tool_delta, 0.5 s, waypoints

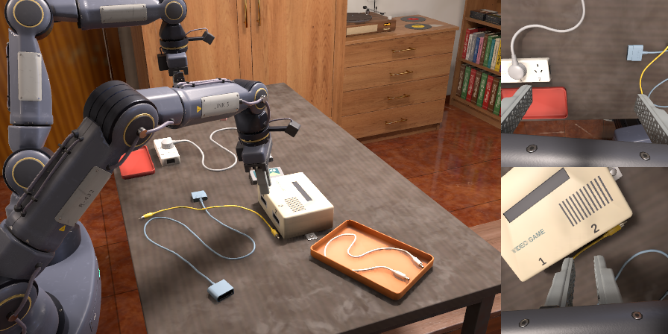R 12 581 990, 15 99 6, -16 9 -98, 20. L -200 449 1234, 0 100 0, 21 0 -98, 110. Camera 689, -2 47 88, 100 4 0

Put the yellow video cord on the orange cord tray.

R394463516493486478500 L500500500500500500500
